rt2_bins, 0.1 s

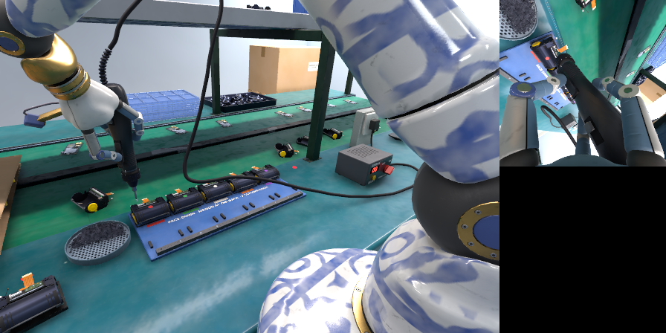R 602 158 197, 37 -46 -81, 55 -60 59, 41, tips 0 -36 146, 20 13 147, -20 13 146. Base. Camera 41 283 399, 69 -57 -44, -63 -78 3

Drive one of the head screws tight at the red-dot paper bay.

0 128 128 128 128 128 128 209 128 128 128 128 128 128 128 128 128 128 128 128
